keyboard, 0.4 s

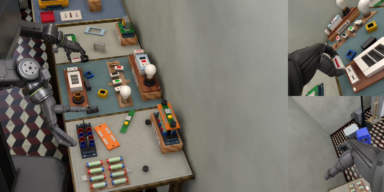R -130 809 672, 92 39 -2, -20 44 -88, 81, tips 13 -10 103, 18 89 104, 3 90 105, -11 90 102, -24 88 86. L -262 1247 1471, 7 100 5, -96 8 -26, 42, tips 13 -10 105, 20 -65 105, 5 -65 105, -8 -35 48, -19 -35 43. Base. Camera 1339, 5 71 70, 100 -6 0

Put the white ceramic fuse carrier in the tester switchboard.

L> a9 f14 s4 k1 j2 x15 ring -1 -1 -1
